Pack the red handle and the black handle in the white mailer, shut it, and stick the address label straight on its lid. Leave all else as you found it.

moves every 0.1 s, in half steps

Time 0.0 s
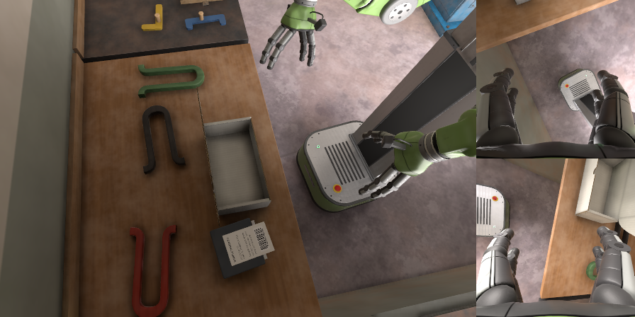C568 R543657390486588455413467463126t518426647i518574647m482574647r482426647e619637430 L589658311470595513520493598126t518574647i518426647m482426647r482574647e664639337

R502498501 L502498501
L503498499
L503500495496502500500
L502502488488504500500
L502500480482508499500
L505498471476512498500
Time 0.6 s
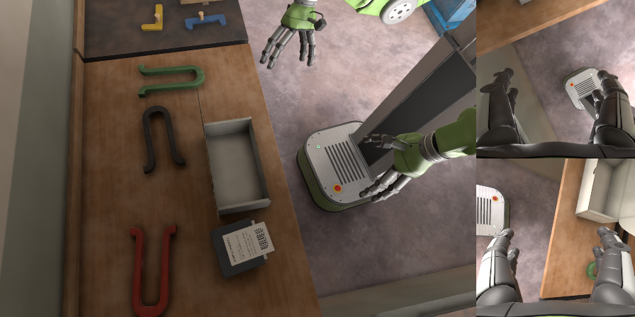C568 R543657391486588455413467463126t518426647i518574647m482574647r482426647e619637430 L589658308471595507523500597126t518574647i518426647m482426647r482574647e664639337

L507496460469516498500
L506492453463518497500
L507486444456522493500
L509476436448524491500
L510468430441528487500
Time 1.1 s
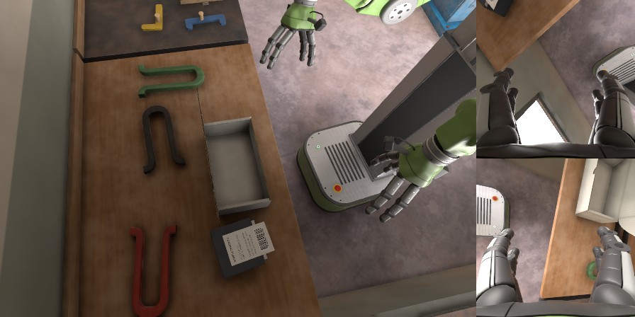C568 R543657391486588455413467463126t518426647i518574647m482574647r482426647e619637430 L591656295474595481539528588126t518574647i518426647m482426647r482574647e664638337

L514474430439534477500
L517496434443540463500
L518510436444546452500
L515510437443552442500
L511502440441556434500
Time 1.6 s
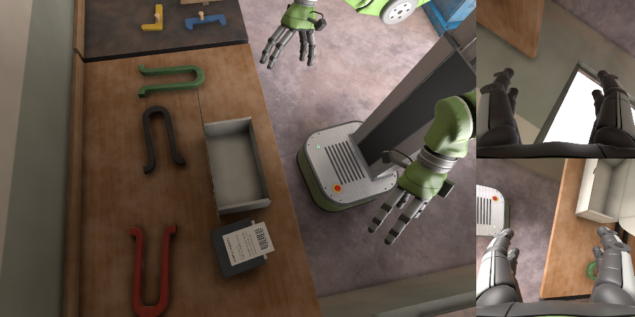C568 R543657391486588455413467463126t518426647i518574647m482574647r482426647e619637430 L595653274487578439582543538126t518574647i518426647m482426647r482574647e666639338

L504494445438560426500
L494488453438562419500
L481482464436564411500
L463472472433564411500
L444456477433560420500e511500501
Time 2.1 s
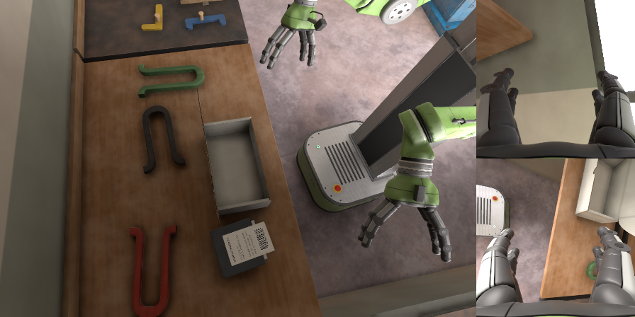C568 R543657391486588455413467463126t518426647i518574647m482574647r482426647e619637430 L591648261488541409593473476126t518574647i518426647m482426647r482574647e670641339

L429446487433554428500
L416444503431552431500
L406452520429554430500
L397462540427554426500
L392478561423554424500
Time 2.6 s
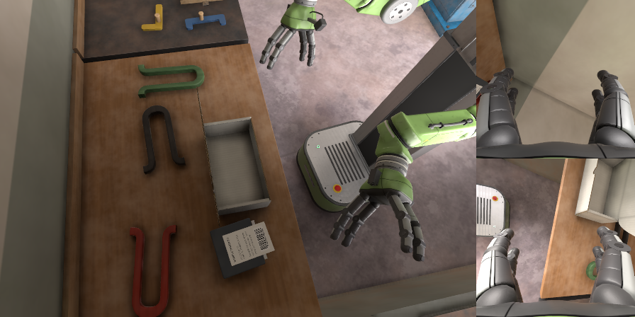C568 R543657390486588455413467463126t518426647i518574647m482574647r482426647e619637430 L566633263456499410538409482126t518574647i518426647m482426647r482574647e668641339

L391498579419556424500
L395522597416556425500
L400544611415558427500
L409542607424558439500
L419532594435558452500
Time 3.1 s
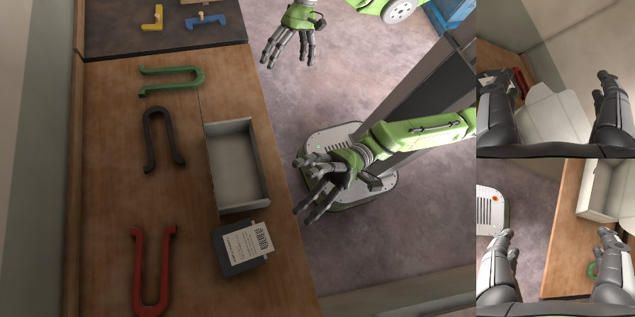C568 R543657391486588455413467463126t518426647i518574647m482574647r482426647e619637430 L537639289414489450482415549126t518574647i518426647m482426647r482574647e666641338

L429528584443556459500
L444536579445556460500
L460548574447556460500e469488489
L476560567447554460500e470496488
L492570560449554460500e470492488
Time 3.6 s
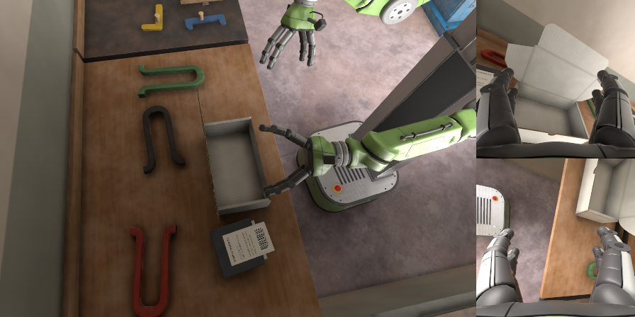C568 R543657391486588455413467463126t518426647i518574647m482574647r482426647e619637430 L523649310400508494491454588126t518574647i518426647m482426647r482574647e659637336

Re500500500 L504562550455554461500e467482486
Re498504499 L510540540468552468500e464480482
L514514533480550475500
L519502527485548478500
L528498520487546479500
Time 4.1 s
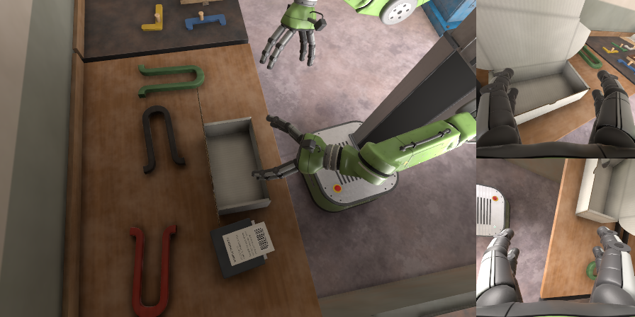C568 R543657391486588455413467463126t518426647i518574647m482574647r482426647e619638430 L525661323415540534530484594126t518574647i518426647m482426647r482574647e650633332

L534494513486546480500
L540494507482546483500
L545492498481544485500
L549492491483542486500
L550490485483540486500
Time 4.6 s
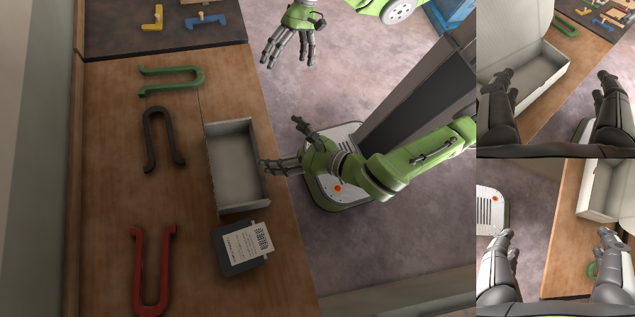C568 R543657391486588455413467463126t518426647i518574647m482574647r482426647e619638430 L535661325437557554560491580126t518574647i518426647m482426647r482574647e643627326

L551490478480538486500
L552490474481536489500
L550490469481534489500
L549488466481532489500
L547490462482530492500
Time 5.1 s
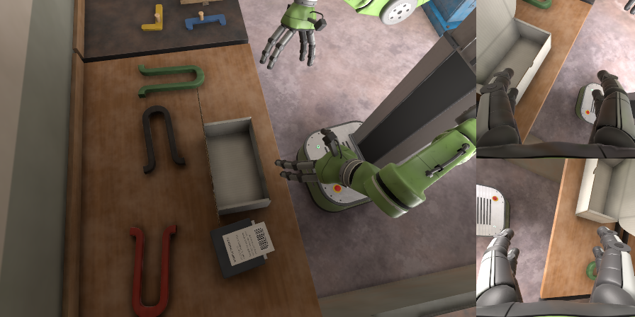C568 R543657390486588455413467463126t518426647i518574647m482574647r482426647e619638430 L550659318465573558583496555126t518574647i518426647m482426647r482574647e638621321

L542490462483528493500e485484482
L540490463483526493500
L537490463483522493500
L533490466485520494500
L529492468487518495500e491488488
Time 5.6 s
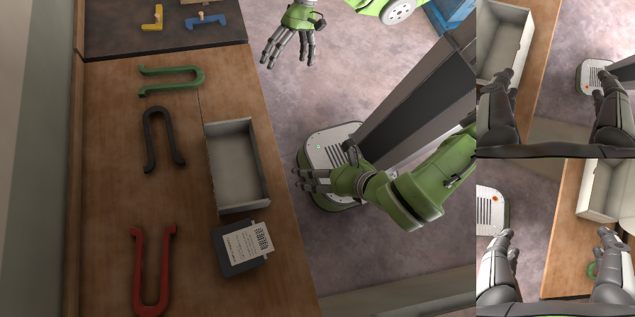C568 R543657390486588455413467463126t518426647i518574647m482574647r482426647e619638430 L561657308481583553593498536126t518574647i518426647m482426647r482574647e636616318

L524490470489514496500e490492490
L521492475490512497500
L516494479492510498500
R502500501 L513496485492508498500
L510496490495506497500
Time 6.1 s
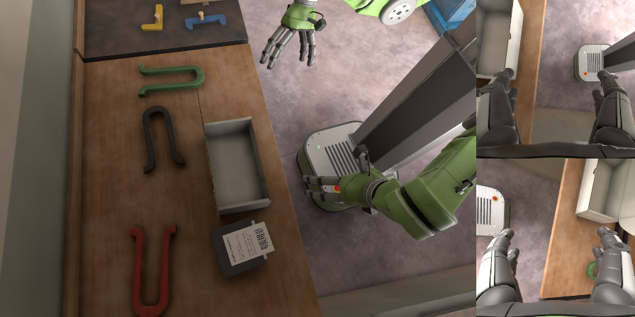C568 R543657390486588455413467463126t518426647i518574647m482574647r482426647e619638429 L566656301489588547597499526126t518574647i518426647m482426647r482574647e635614316

hold
L503498499
hold
hold
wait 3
L503496502
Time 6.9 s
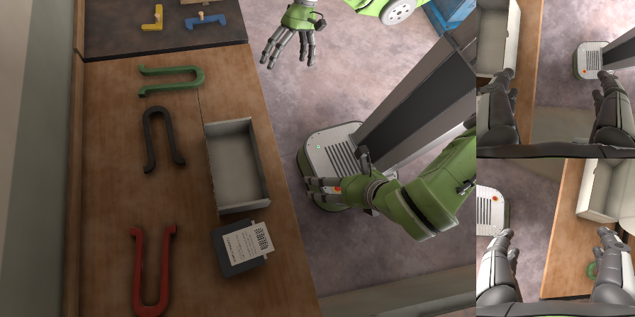C568 R543657390486588455413467463126t518426647i518574647m482574647r482426647e619638429 L566656300490588546597498524126t518574647i518426647m482426647r482574647e634613316

hold
L503498502
hold
hold
R493508505498498495500t500503500i500497500m500497500r500503500 L492506491499498502500t500497500i500503500m500503500r500497500
R479520509495498488500t500509500i500491500m500491500r500509500 L479516477499494502500t500491500i500509500m500509500r500491500
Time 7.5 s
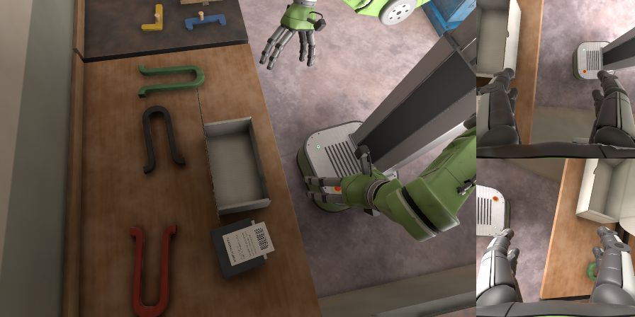C568 R542658391488588455413468462126t518427647i518573647m482573647r482427647e618638429 L566656299490588546597498525126t518573647i518427647m482427647r482573647e634613315

R460534514493496480500t500508501i500495501m500495501r500505501 L461528459500488500500t500491501i500506501m500506501r500494501
R447546516490494473500t500507502i500489503m500489503r500511503 L448538445500484500500t500493502i500511503m500511503r500489503
R441552519489494471500t500498499i500499499m500499499r500501499 L442542440497482501500t500502500i500501500m500501500r500499500
R442552522489494471500t500500499i500499499m500499499r500501499 L446540442496482502500t500500499i500502499m500502499r500498499
R444550521489494471500t500501499i500501498m500501498r500499498 L462528458498486503500
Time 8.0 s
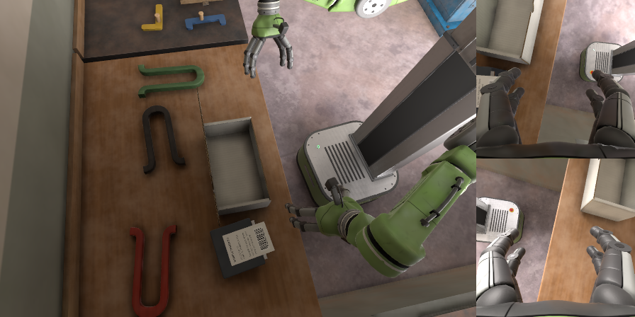C568 R530669394509585448410485460113t518434647i518563648m482563648r482437648e598632431 L554665287485588545593497536113t518566648i518437648m482437648r482563648e623616305

R449548522490494473500t500504500i500498499m500498499r500502499 L480514475498492503500t500497499i500502499m500502499r500498499
R460538518491496479500t500509502i500486502m500486502r500514502 L494504490t500493501i500509501m500509501r500491501
R474524513494498487500t500501500i500499500m500499500r500501500 Lt500483502i500525502m500525502r500475502
R490510506498500495500t500506500i500491501m500491501r500509501 L503498502t500499500i500502500m500502500r500498500
R499502502t500497499i500505499m500505499r500494499 Lt500505498i500492498m500492498r500508498
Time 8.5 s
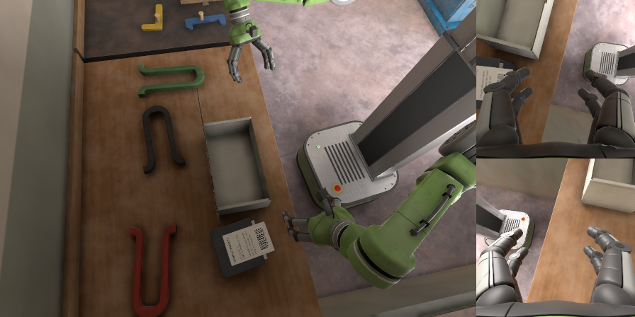C568 R520679398529576442410500456101t518440648i518557648m482557648r482443648e579625433 L549668282482588543592499540085t518553648i518452649m482452649r482548649e622617303

Ri500505499m500505499r500495499 Lt500509498i500486498m500486498r500514498
Rt500496499
Ri500503499m500503499
hold
hold
R503498502
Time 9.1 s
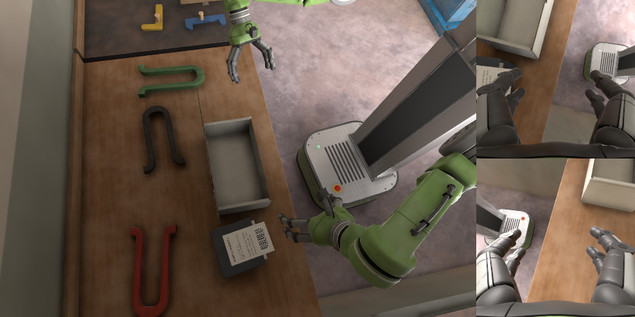C568 R520679398528577442410500456108t518438647i518562647m482562647r482438647e579625433 L549668282482588543592499540107t518562646i518438647m482438647r482562647e622617303

hold
hold
hold
B501501500
B506503498
R503498499 B513506496
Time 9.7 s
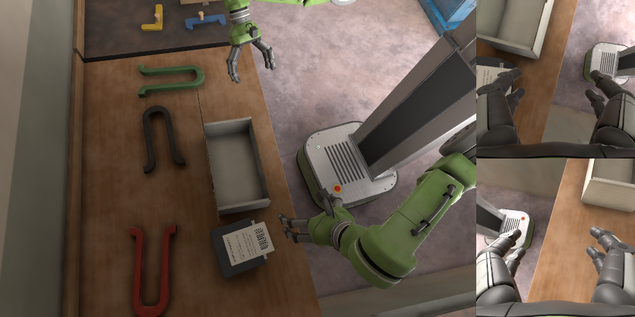C568 R519679398528577442410500457108t518438647i518562647m482562647r482438647e579625433 L549668282482588543592499540108t518562646i518438647m482438647r482562647e621617302

B520510494
B526513492
B532516491
B538519489
B542521488
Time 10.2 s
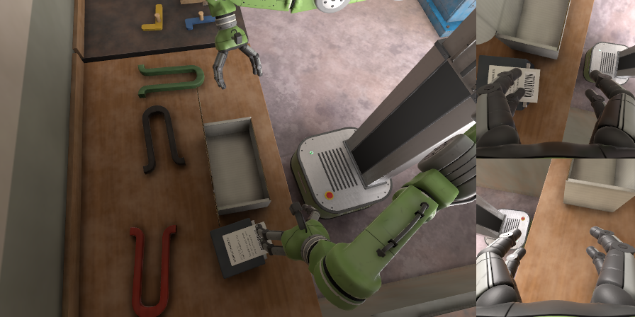C568 R507679391526577441409500459108t518438647i518562647m482562647r482438647e568625424 L533668274483588544593499537108t518562646i518438647m482438647r482562647e606617292

B546523486
B549524485
R502498501 B552525484
B554526484
B555527484
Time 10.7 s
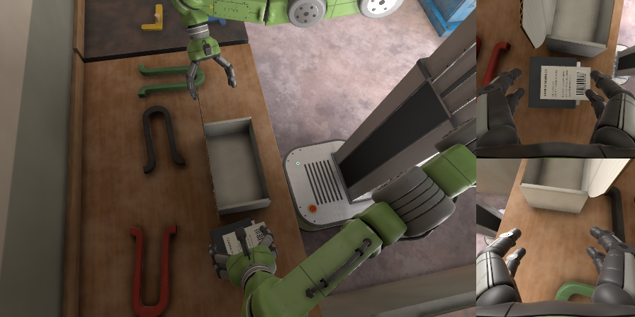C568 R486679380523577440406500465108t518438647i518562647m482562647r482438647e548625410 L505668262486588545595499532108t518562646i518438647m482438647r482562647e579617276

B554527484
B553526485
B551525485
B548523486
B544521487
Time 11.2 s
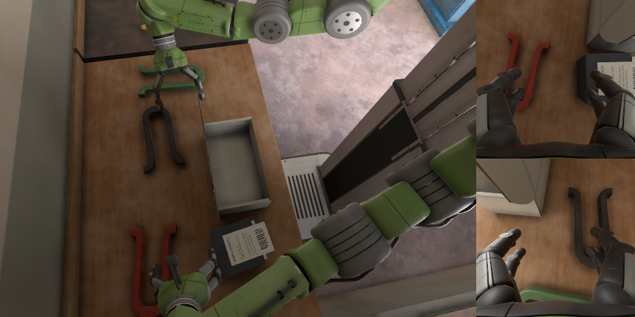C568 R462679369519577439405500470108t518438647i518562647m482562647r482438647e527626396 L475669250488588546596499527108t518562646i518438647m482438647r482562647e549617261

B539519489
B534517490
B528515491
B523512493
B516508495
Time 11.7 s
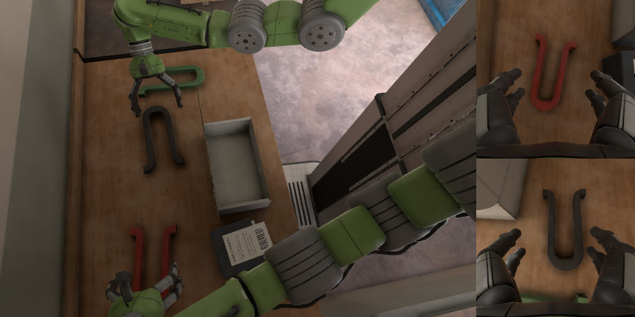C568 R447679364517577438404500473108t518438647i518562647m482562647r482438647e513626388 L456669244490588546597499523108t518562646i518438647m482438647r482562647e531617252

B509504497
hold
hold
hold
hold
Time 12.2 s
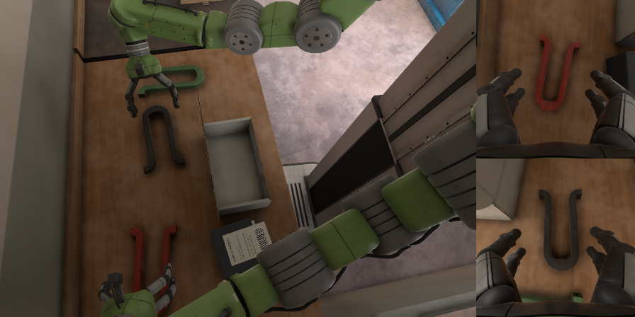C568 R446678364517577438403500474108t518438647i518562647m482562647r482438647e511626387 L454668244490588546597499523108t518562646i518438647m482438647r482562647e528617251

hold
hold
hold
hold
hold
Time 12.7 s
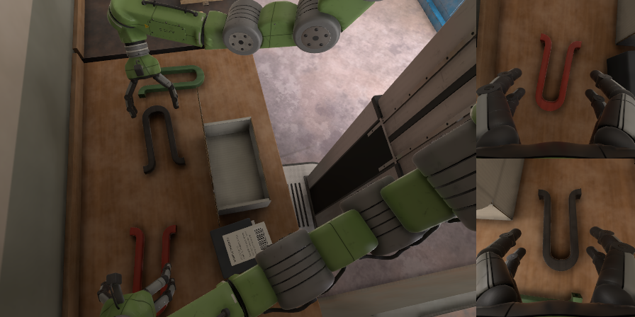C568 R445679363517577438403500474108t518438647i518562647m482562647r482438647e511625387 L453669244490588546597499523108t518562646i518438647m482438647r482562647e528617251

R504500493 L502512505504504501500
R503504480 L497530509508510503500
R503512459500502500500 L493548514512518502500
R503518442 L490560518514522503500
R505528442500502500500 L492564518511518504500
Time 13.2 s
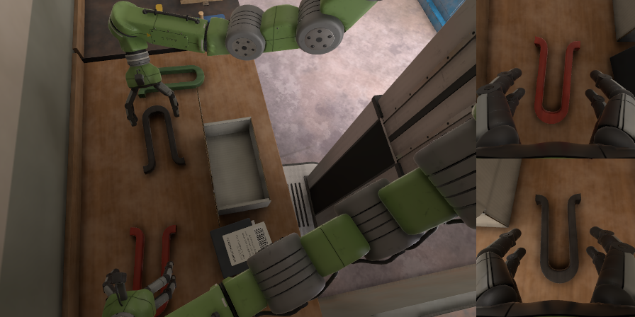C568 R446681356516577438403500475108t518438647i518562647m482562647r482438647e512628383 L452678247495584554599499511108t518562646i518438647m482438647r482562647e523618249

R505534453t500505500i500497500m500497500r500502500 L496560518507510504500t500495500i500502500m500502500r500498500
R508540469t500510500i500491500m500491500r500508500 L500552519503504503500t500489500i500508500m500508500r500492500
R509540480t500513500i500488500m500488500r500511500 L504546520t500487500i500511500m500511500r500489500
R506532487i500488500m500488500r500511500 L503534516i500511500m500511500r500489500
R505522491i500495500m500495500r500504500 L502522511i500504500m500504500r500496500
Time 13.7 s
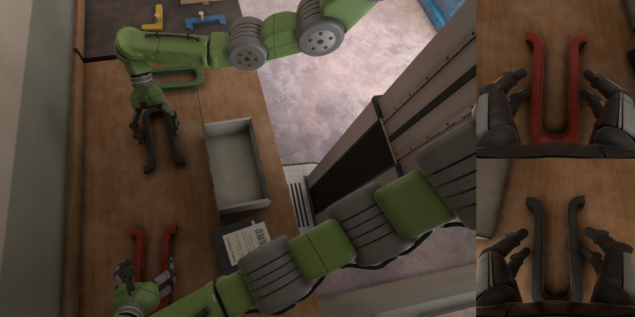C568 R447691347516577438403500475084t518451647i518551646m482552646r482448647e513632380 L451692252497582557600500506085t518549646i518448647m482448647r482552647e521622249

Rt500503500i500496500m500501500r500504500 Lt500497500i500505500m500500499r500501500
Rt500495500i500495500m500493500r500506500 L501502503t500505501i500505500m500506500r500494500
R502500501t500503501i500482499m500480499r500519499 Lt500497501i500518499m500519499r500480499
R502498501t500515500i500469495m500465496r500533496 L502496501t500485500i500531496m500533496r500465496
R502492501t500520499i500469494m500461494r500538494 L502490501t500478498i500533493m500539493r500459493
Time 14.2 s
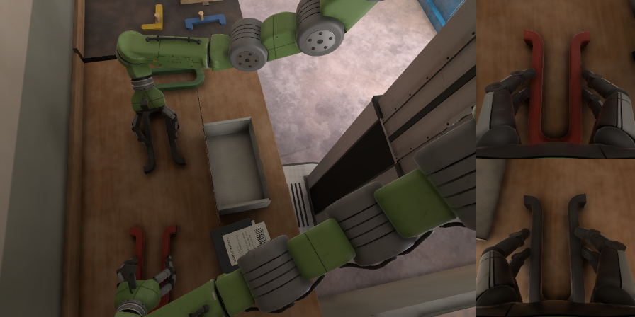C568 R447693346516577438403500475060t518456647i518532645m482549646r482450646e513632380 L451693252496582557600500506061t518544647i518467646m482451646r482550646e521623249

R501482503t500496499i500514501m500497500r500504500 L504480501t500489499i500516497m500533496r500467496
R501462509t500489500m500497500 L506458500t500511500i500475503m500503500r500496500
R503448522499502502500t500489500m500496500r500505500 L511436499500496500500m500504501
R501448553500508500500m500494500r500507500 L518414498500488500500m500505500r500495500
R499456582500510500500m500493500e496490518 L525400494500482500500m500507500r500494500e537488509
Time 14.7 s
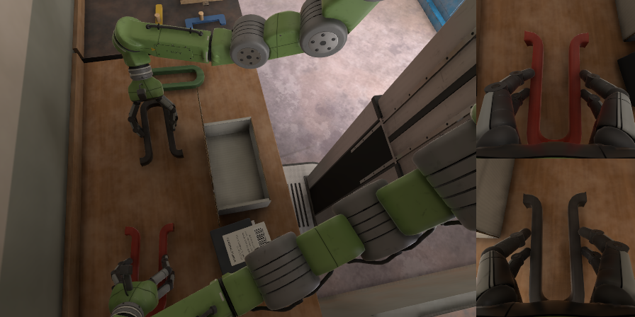C568 R446684352514577438402500478075t518454647i518545646m482551646r482449646e515630382 L452681252494582557599501510072t518545647i518457647m482449647r482550647e525621251

R498460599500512500500m500492500r500508500e494484542 L528394493503478499500m500508500r500493500e518494502
R497462602498512499500i500501500r500509500 L528394493503478499500m500508500r500492500
R495462600500512500500m500491500r500510500 L529396491500478500500m500509500r500491500
R496464598500512500500m500490501 L529396491501476498500m500510500r500490500
R496462598500512500500m500489501r500511500 L529396491503476499500r500489500
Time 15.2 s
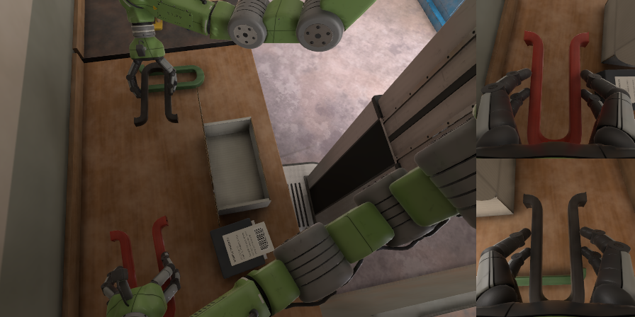C568 R445674378507576436401499489076t518454647i518546646m482550646r482450646e514625394 L458653249481582553595501531076t518546647i518454647m482450646r482550646e536616253

R497462596500510500500r500512500 L529398491503478499500m500511500
R498470573502508501500m500488500r500513500 L523418493503484499500m500512500r500488500
R500482544503506499500m500487500 L516440495503488499500m500513500r500487500
R500492519m500486500r500514500 L508468496
Rr500515500 Lm500514500r500486500
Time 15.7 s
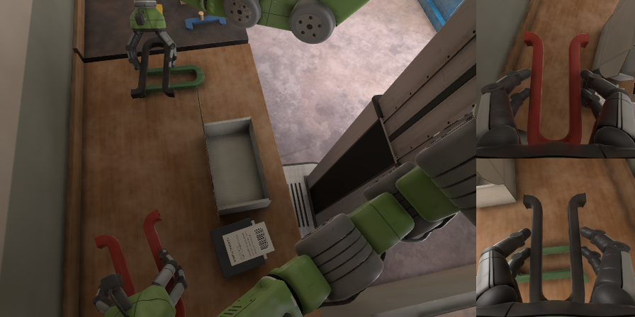C568 R444668395503576436400500496076t518454647i518546646m482550647r482450646e512618402 L463634248474582551589501545076t518546647i518454647m482450646r482550646e542607255

Rm500485499 Lm500515500r500485500
R503496497m500484499r500516500 Lr500485499
R504496499 L504498499m500516500r500484499
Rm500483499r500517500 Lr500483499
Rm500483499r500518499 Lm500517499r500483499
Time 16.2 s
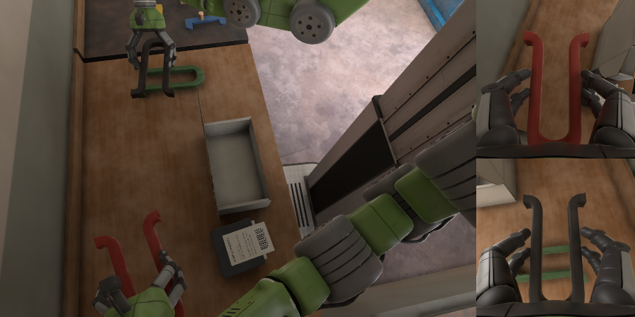C568 R444668395503577436400500496076t518454647i518546646m482550647r482450646e512618402 L463635248474582552590500544076t518546647i518454647m482450647r482550646e542607254

Rm500482499r500519499 L504498499m500518499r500482499
R504496499 L505498498m500519499
Rm500481498r500520499 Lm500520499r500481499
Rr500521499
Rm500480498 Lm500521499r500480499
Rr500522499 Lm500522499
Rm500479498r500523498 Lm500522498r500479499
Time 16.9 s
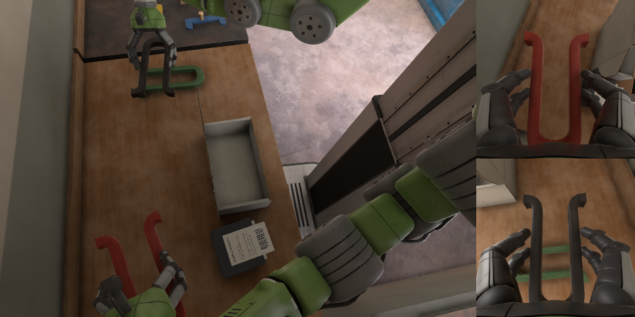C568 R444668395503577436400500496076t518454647i518546646m482549646r482450646e512618402 L463634247474582552590500544076t518546647i518454647m482450647r482550646e542607254

Lm500523498r500478499 B499500500
Rm500478498r500524498 B497499501
Rm500477498r500525498 Lm500524498r500477498 B495499501
Lr500476498 B493499501
Rm500476498r500526498 Lm500525498 B492499501
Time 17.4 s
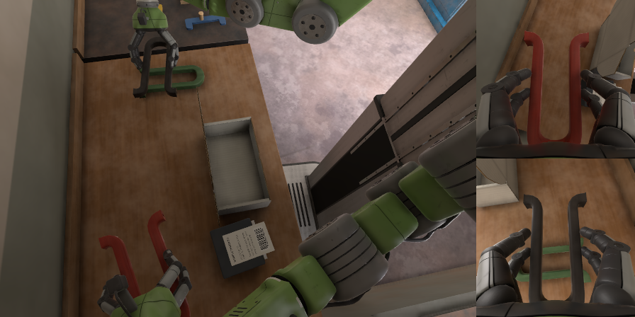C568 R446668395503577436400500496076t518454647i518546646m482550646r482450646e514618402 L466635248474582552589500545076t518546647i518454647m482450646r482550646e544607255

Rm500475498 Lr500475498 B492498502
Rr500527497 Lm500526497 B491498502
Rm500474498 Lr500474498 B490498502
Rr500528497 Lm500527497r500473498 B490498501
Rm500473498 Lm500527497 B490498502
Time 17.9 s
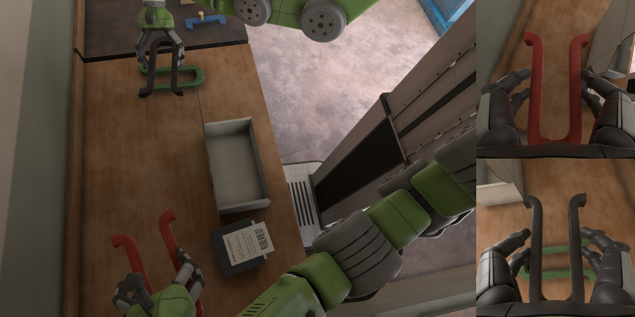C568 R451668396503577436400500495076t518454647i518546646m482550646r482450646e518618403 L471635248474582551589500545076t518546647i518454647m482451646r482550646e549607256

Rr500529497 Lm500528497r500472497 B490498502
Rm500472498 B490498502
Rm500471498r500530497 Lm500529497r500471497 B491499501
Lr500470497 B493499501
Rm500470497r500531496 Lm500530497 B494499501
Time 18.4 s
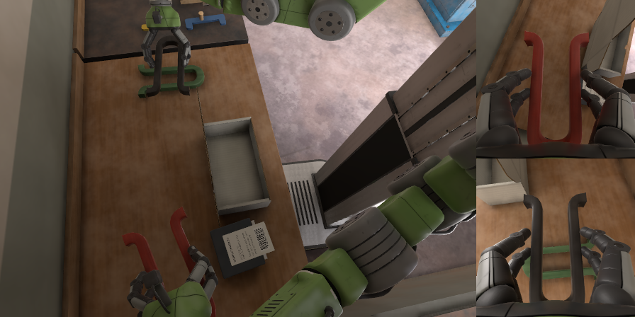C568 R455668396504577436400500494076t518454647i518546646m482550647r482451646e523618404 L476634249473582551589500546076t518546647i518454647m482451646r482550646e554607257

Rm500469497 Lm500530496r500469496 B495499501
Rr500532496 Lm500531496 B497499501
Rm500468496 Lr500468496 B498500500
Lm500532496
Rm500467496r500533495 Lr500467496 B498500500
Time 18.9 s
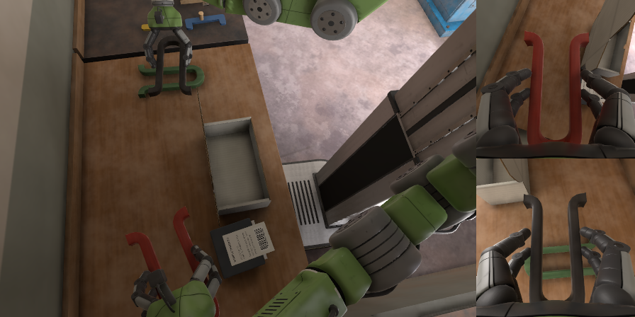C568 R456668396504577436400500494076t518454647i518546646m482550647r482451646e524618404 L477634249473582551589500546076t518546647i518454647m482451646r482550646e556607258

Lm500533496 B497499501
Rm500466495r500534495 Lr500466495 B495499501
Lm500534495 B494499501
Rm500465495r500535495 Lr500465495 B493498502
Lm500535495 B491498502
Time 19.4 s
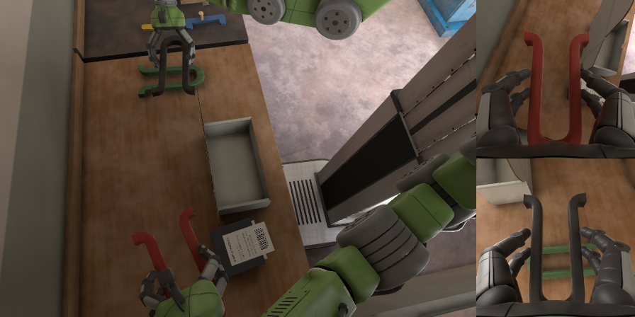C568 R459668397504577436400500494076t518454647i518546646m482550647r482451646e526618405 L481634250473582551589500546076t518546647i518454647m482451646r482550646e559607258

Rm500464494 Lr500464495 B490498502
Rr500536494 Lm500536495r500463494 B490498501
Rm500463494 B490498502
Rr500537494 Lm500537494 B490498502
Rm500462493 Lr500462494 B490498502
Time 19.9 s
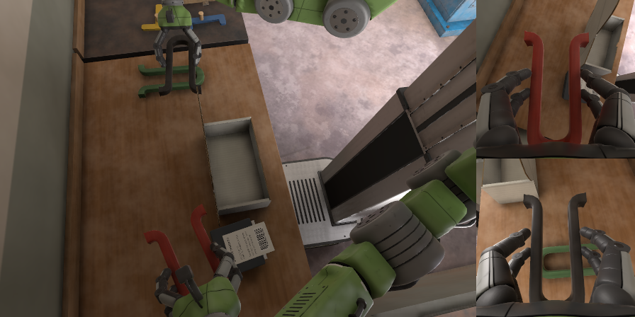C568 R463668397505577436400500493076t518454647i518546646m482549647r482451646e531618406 L487634251473582551588500547076t518546647i518454647m482451646r482549646e564607260

Rr500538493 B491499501
Rm500461493 Lm500538494r500461493 B492499501
B493499501
Rr500539493 Lm500539494r500460493 B494498502
Lm500539493 B495499501
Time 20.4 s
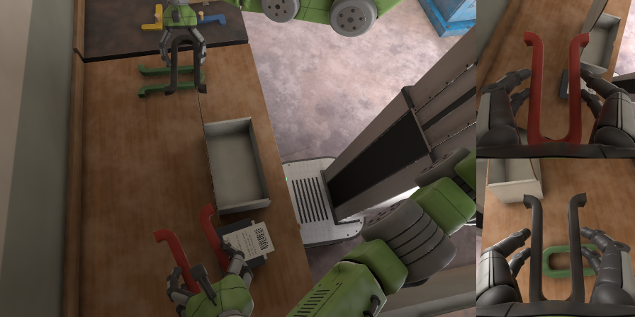C568 R467668398505577436400500493076t518454647i518546646m482549646r482451646e535618407 L491634251473582551588500547076t518546647i518454647m482451646r482549646e569607261

Rm500460492r500540492 Lm500540493 B497499501
Lr500459492
Lm500541493 B499500500
Rr500541492 B498500500
Rm500459492 L503498499m500542492r500458492 B496500500
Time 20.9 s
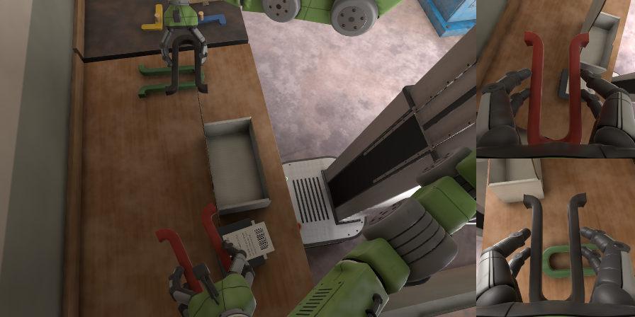C568 R468668398505577436400500492076t518454647i518546646m482549646r482451646e536618407 L492635251473582551588500547076t518546647i518454647m482451646r482549646e570607261

R504496500 B495499501
B493499501
Rm500458492r500542492 B492498502
B491498502
B491498502
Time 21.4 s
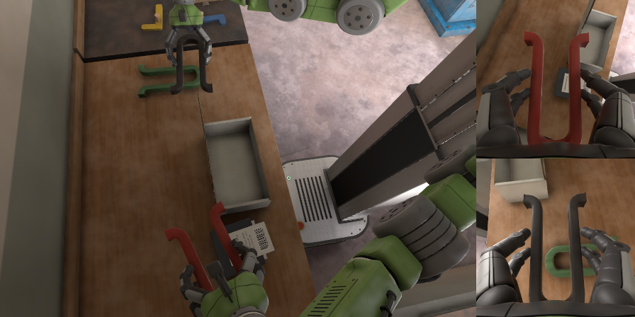C568 R471668399505577436400500492076t518454647i518546646m482549646r482451646e539618408 L496634252472582551588500548076t518546647i518454647m482451646r482549646e574607262

B490498501
B490498502
B490498502
B490499502
B491499501
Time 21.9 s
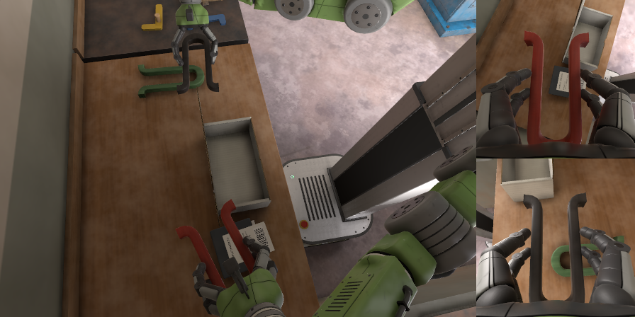C568 R476668399506577436400500491076t518454647i518546646m482549646r482451646e544618409 L502634253472582550587500548076t518546647i518454647m482451646r482549646e580607263

B492498501
B493498501
B494499501
B495500501
hold
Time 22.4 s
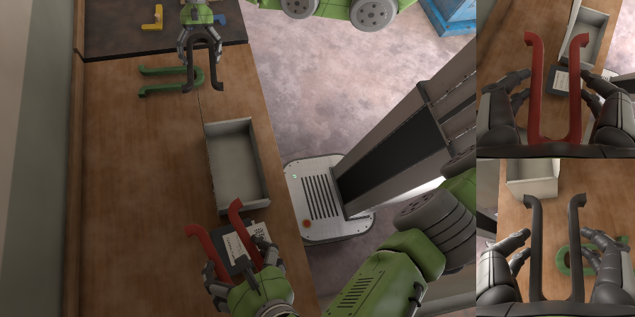C568 R479668400506577436400500491076t518454647i518546646m482549646r482451646e547618410 L505634254472582550587500549076t518546647i518454647m482451646r482549646e583607264

hold
B499499500
B498499501
B496499501
B494499501
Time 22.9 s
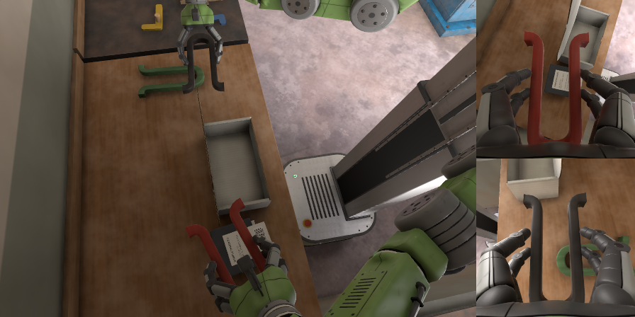C568 R480668400506577436400500491076t518454647i518546646m482549646r482451646e548618410 L506635254472582550587500549076t518546647i518454647m482451646r482549646e585607265

B493499501
B492499501
B491498502
B490498502
B490498502
